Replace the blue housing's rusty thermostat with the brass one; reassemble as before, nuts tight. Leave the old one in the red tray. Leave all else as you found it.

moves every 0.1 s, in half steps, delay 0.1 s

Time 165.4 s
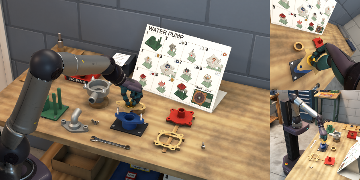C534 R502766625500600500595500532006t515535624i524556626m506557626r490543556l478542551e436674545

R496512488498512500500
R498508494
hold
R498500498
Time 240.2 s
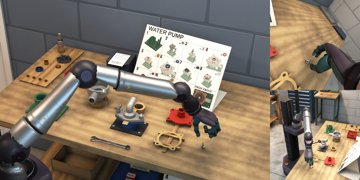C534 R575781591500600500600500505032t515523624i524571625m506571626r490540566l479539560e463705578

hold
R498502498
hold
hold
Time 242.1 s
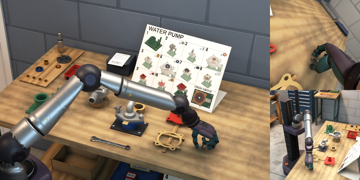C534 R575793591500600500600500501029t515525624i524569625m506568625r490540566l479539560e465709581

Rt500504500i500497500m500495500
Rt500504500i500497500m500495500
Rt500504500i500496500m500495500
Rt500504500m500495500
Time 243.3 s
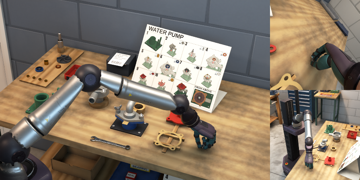C534 R575792591500600500600500501007t515533625i524556627m506555626r490540566l479539560e465709580

Rl501500497
R498498498r500500497
R500492500i499496498m499495498r500500497l501500497
R500484500r500500497
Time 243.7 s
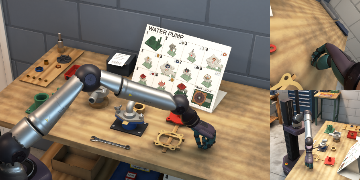C534 R575792591500600500600500501006t515535625i524557626m507554626r490540563l479539557e465709580

R500476500
R498462498t501509497i499495499r500501497l500501498
R498446498
R498428498
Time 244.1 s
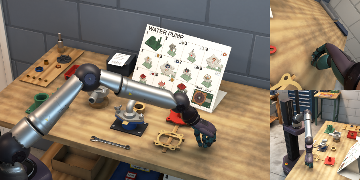C534 R575789591500600500600500501004t515536625i524558626m506553626r490541559l479540554e464707580

R498410500i499493498r499501499l500501499
R486400506500490500500
R466402514500474500500
R442418524500456500500e456432462
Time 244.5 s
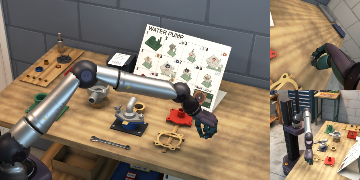C534 R574775592500600500600500503004t515536625i525557626m506553625r490541558l478541553e460701577

R420444532500438500500
R404468538500426500500
R396484543500418500500
R394492545500416500500
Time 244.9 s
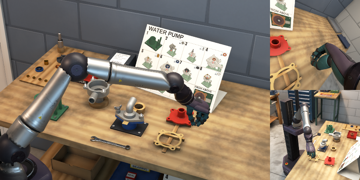C534 R562766597499600500593501536004t515536625i525557626m506553625r490542558l478541553e453689568

R394496545500414500500
R394498547502414500500
R394498545502414500500
R394498545502416500500
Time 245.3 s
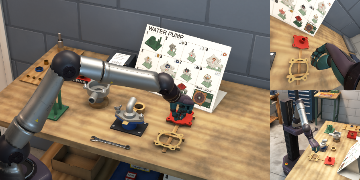C534 R545766605500600499566501575004t515536625i525557626m506553625r490542558l478541553e450683557

R394498545500416500500
R394498545500416502500
R392500545500414502500
R400504541502420502500
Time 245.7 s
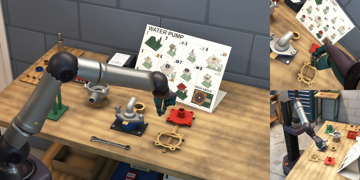C534 R528766612500600499525501597004t515536625i525557626m506553625r490542558l478541553e449682552

R412508536502430502500
R434516526502448502500
R460520516500468502500
R480520506
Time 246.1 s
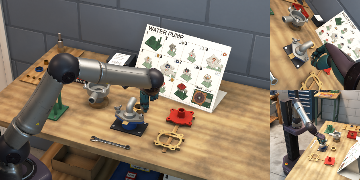C534 R515767618500600500488500599004t515536625i525557626m506553625r490542558l478541553e450683552

R492512500500494500500
hold
Rt500508498m500497499r500501499
hold
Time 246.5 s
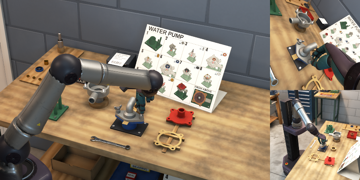C534 R513769619500600500484500599004t515536625i525557626m506553625r490542558l478541553e451683552

hold
R502502500
R504504502
R504506502
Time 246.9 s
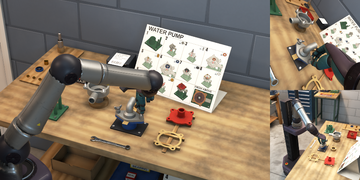C534 R514770619500600500484500599004t515535625i525557626m506553626r490542557l478541552e451684552

R502506500
R500506500
R500506498
R498508498
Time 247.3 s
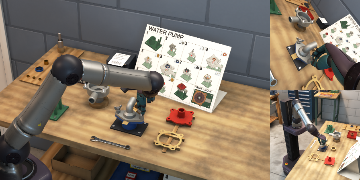C534 R514771619500600500484500599004t515535625i525557626m506553626r490542557l478541552e452684552

R498508498
R498508498
hold
R500502500
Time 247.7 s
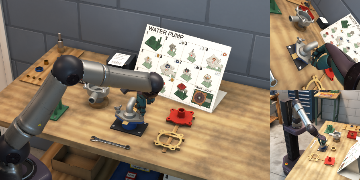C534 R514772619500600500484500599004t515535625i525557626m506552626r490542557l478541552e453684552

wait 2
Rt501504499i499497499m500499500
Rt500501500i500501500m500501500
Rt500498500i500502500m500502500
Rt500496500i500504500m500505500
Rt500495499i500506499m500510500r500500502l500500502
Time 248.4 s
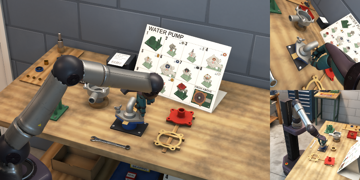C534 R514773619500600500484500599009t515533625i525559626m506554625r490542557l478541552e453685553

Ri499504499m500508500l500500503
R498498498t500500499i499502500r500497504l500499503
Rt500502500i499499500r500497504l500500503
R496496498504500508500r500498504l500500502
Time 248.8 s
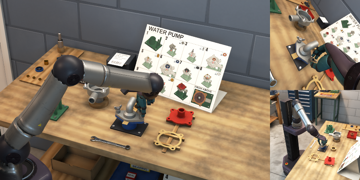C534 R514773619500600500484500599017t515530624i524563626m506562625r490540562l478540556e453685552

R492490496508500522500l500500502
R490488496508524522500r500500502
R492492500500568508500e444464506
R492494502490608498500r500501501l501500501
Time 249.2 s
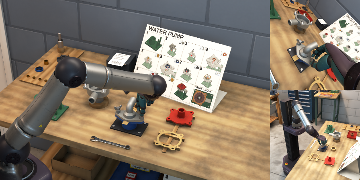C534 R513772619491600504496496600015t515532624i524562625m506562625r490539565l478540558e452684552

R494496502486628496500r500501501
R498496500490632500500r500501501l501499501
R504498500492624506500
R504496500494618508500
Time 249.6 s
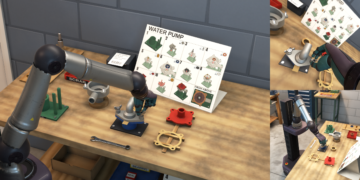C534 R512772619492600502561504579015t515532624i524562625m506562625r490540566l479540559e435676558

R506496502494612512500
R506496500494612514500
R508496500492614516500m500498500
R508498498486624514500t501501500
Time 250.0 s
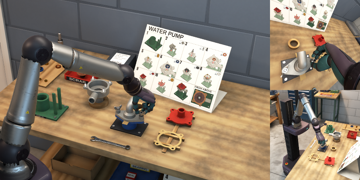C534 R513772620485599505595513528017t514531625i524562625m506563626r490540566l479539559e424677573

R508496498480634510500m500498499e451570648
R506496498476642508500t501502500e469592650
R504496496476646504500
R502496496476646500500m500498499
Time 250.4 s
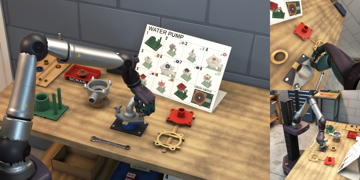C534 R514772620483598507587518454017t514531625i524562625m506563626r490540566l479539559e419689595

R500496496476640494500
R500498498480602494500t502503499
R500496498490550496500m500497499
R500480498506474504500
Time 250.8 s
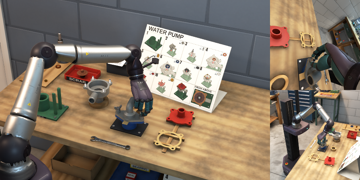C534 R515771620490599504544508410015t515532624i524562625m506563625r490540566l479539559e424703608

R500460498518412508500
R498456498524370506500
R496468498524352498500t500499500m500499500
R494484498524352492500t499499500m500501500
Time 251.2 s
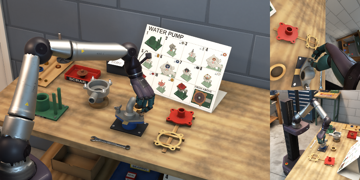C534 R514766620483598507584518450013t516533624i524562625m506560625r490540566l479539559e418688595

R494494500522356488500m500502501
R494496500520366484500
R494496498514376480500
R494494498512384478500
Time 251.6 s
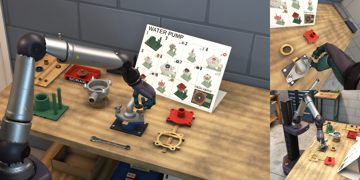C534 R513766620484599505596514525014t515532624i524562625m506562625r490540566l479539559e422676573

R494494496510388478500
R496496496510390482500
R496496494510388486500e568506442
R498498496512376492500
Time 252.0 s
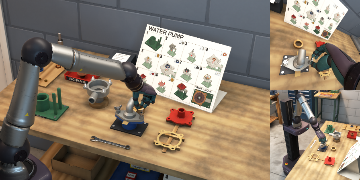C534 R512765619493600501564504576014t515532624i524562625m506562625r490540566l479539559e430675560

R500498496514364498500
R502496494518374504500
R504496492522392508500
R502496490522410512500
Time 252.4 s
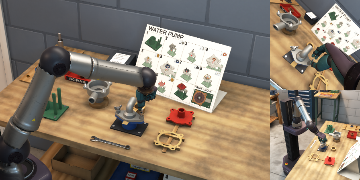C534 R513765619491600503501497600014t515532624i524562625m506562625r490540566l479539559e447681556

R502498492520418514500
R504498492520420514500
R504500494520422512500
R504500492522424510500
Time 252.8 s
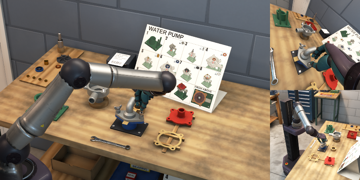C534 R513765618482598508457485589014t515532624i524562625m506562625r490540566l479539559e462692556

R502504494522428510500
R502524494516448508500
R500542498508474504500
R496540500496512498500
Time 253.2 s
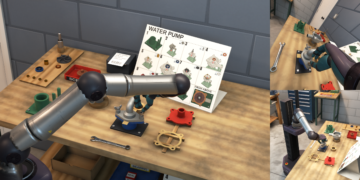C534 R513768618475596510432475569014t515532624i524562625m506562625r490540566l479539559e471704558

R494524502488544494500
R494508500480566492500
R494502500478574492500
R494500502480578490500e422424496
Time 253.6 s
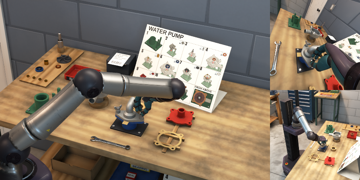C534 R513771618481598508454484587015t515532624i524562625m506562626r490540566l479539559e465695556

R494500502482578488500
R494500502484578486500
R494498502484582488500m500499499
R496500504484602490500t501501500
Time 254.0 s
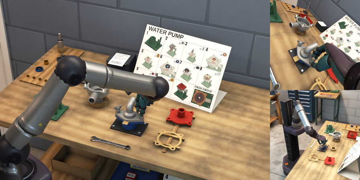C534 R513772619490599505495495600016t514531624i524562625m507563626r490540566l479539559e451684556

R498498504484624494500
R500498502488630500500m499498499
R500496502492624504500t502502500m499498500
R502498502494616508500
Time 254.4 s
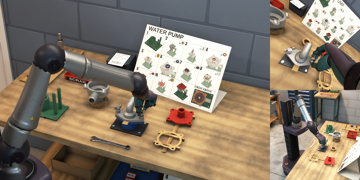C534 R513772619492600502559503581016t514531624i524562625m506563625r490540566l479539559e434676560

R504498502494610512500
R506498502492608516500t502501500m500497499e431514602
R506498500490610518500
R506498500486618514500
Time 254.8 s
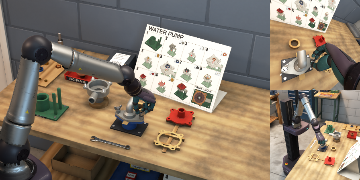C534 R513772620485599506594512532015t515532624i524562625m506562625r490540566l479539559e424677574

R506496500482628512500
R506496498476638508500
R506496498474648508500
R502496498472654502500
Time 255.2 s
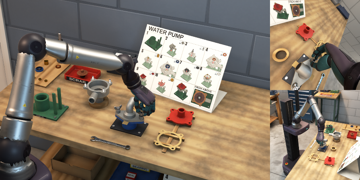C534 R514772619483598508590519460016t515531625i524562625m506562625r490540566l479539559e417690596

R500496498472652496500
R498498498476612494500
R498496498484560496500t502503500
R498480498500484502500e492492496
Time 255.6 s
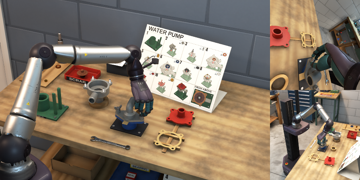C534 R515772619490599505545509411015t515531625i524562625m506561625r490540566l479539559e422706610

R498462500514418508500
R498456500522372506500t502502499m501499500
R496466500524354500500t500501499m500501500
R494482500522352492500t499499500
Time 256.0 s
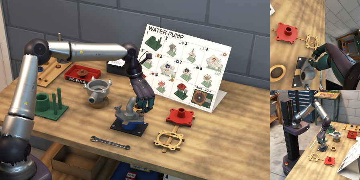C534 R514766620483598507583518448013t517534624i524562625m507561625r490540566l479539559e417692599

R492492500522356488500
R492496500518364484500
R492496498514374480500t499499500
R492494498510382478500
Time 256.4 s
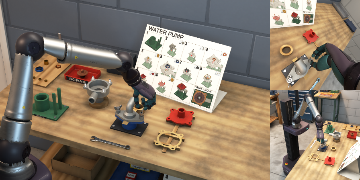C534 R513766620484599505596514523014t515532625i524562625m506561625r490540566l479539559e420677576

R494496498510386478500
R494496498508388482500
R496498496508386486500e570504442
R498496496510372492500
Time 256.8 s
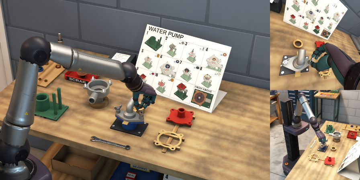C534 R513765619493600501565504576015t515532625i524562625m506561625r490540566l479539559e429675562

R498498496514362498500
R502496494520372504500
R502496492522392510500
R504496490522408514500
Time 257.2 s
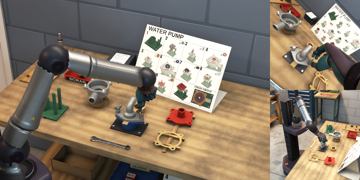C534 R513765619492600503501497600015t515532625i524562625m506561625r490540566l479539559e445681558

R502498492518420516500
R502500494512444512500
hold
hold
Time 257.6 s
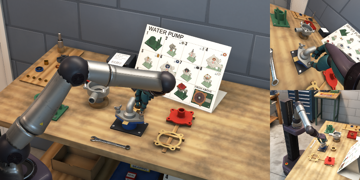C534 R513765618483598507467488594015t515532625i524562625m506561625r490540566l479539559e457689558

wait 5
R498498500
hold
hold
R498498498508476502500
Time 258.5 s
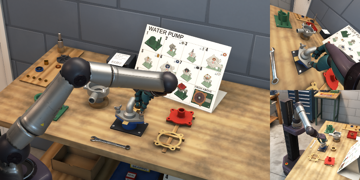C534 R513765618483598507466488593015t515532625i524562625m506561625r490540566l479539559e458690558

R500500496516452504500
R502502496520432506500
R504500494520430508500
R502500496516448506500
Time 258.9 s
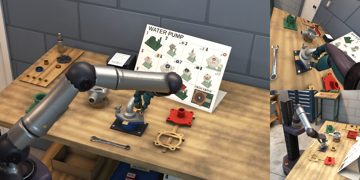C534 R513765618479597509444480580015t515532625i524562625m506561625r490540566l479539559e466699560

hold
hold
R498498498500496502500
hold
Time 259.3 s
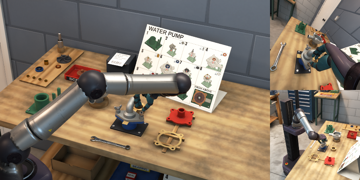C534 R513765618475596511431475568015t515532625i524562625m506561625r490540566l479539559e470703560

hold
hold
hold
R496522500
R496542500500504498500e500504508
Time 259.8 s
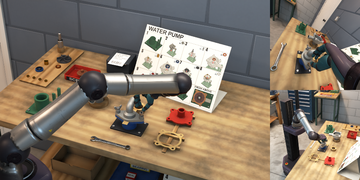C534 R513765618474596510431474568015t515532625i524562625m506561625r490540566l479539559e470704561

R496542500494524496500
R496526500488548492500
R494508500482566492500
R494502500478574492500
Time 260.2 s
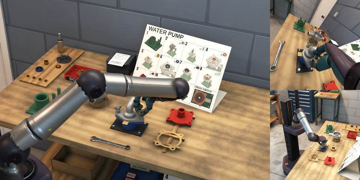C534 R513771618478597510442479578015t515532625i524562625m506561625r490540566l479539559e466698560

R494500502480576490500
R494498502482578488500
R494498502484578486500t501501500
R494498502484582488500
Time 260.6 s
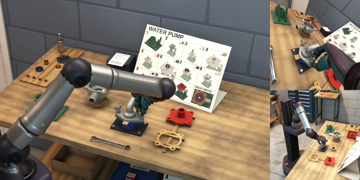C534 R513772619486599506479491597016t514531625i524562625m506562625r490540566l479539559e453686559

R496500504482602490500
R498498504484624494500t502502499m500499500
R498498502488630498500
R500496502492624504500t503502499
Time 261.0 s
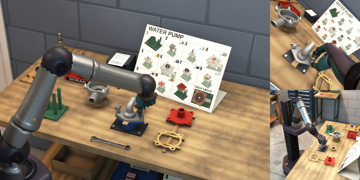C534 R513772619493600502536501593016t514531624i524562625m506562625r490540566l479539559e437677561

R502496502494616508500t503502500e414490566
R506498502494612512500
R506498502492610516500t501503499i500498499m500497499
R506498502490614518500t500507498i499496499m500495498r500500498l500500498
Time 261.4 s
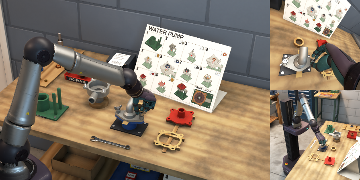C534 R513772619489599504585508552015t515532624i524562625m506563626r490540566l479539559e424677572

R506496502486622514500t500509498i499496499m500495498r500500497
R506496500482630510500t500509497i499497499m500495498r500500497l501500497e441586654
R506494500476640508500t501506498r500500497
R506494500474648506500t501503499i500499500m500497499r500500497l501501498
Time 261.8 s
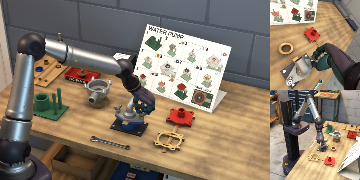C534 R514772620483598507597518487008t514536623i523557624m507561625r490540563l479539556e415688594

R504494498472654502500t501502500i501501501r500500497l500500498
R502496498472648496500t501502500r500500497l500500498
R498498498478608494500t502501500m499499500r500501498l500501498
R498496498486554496500t503501500i500501500l500501500
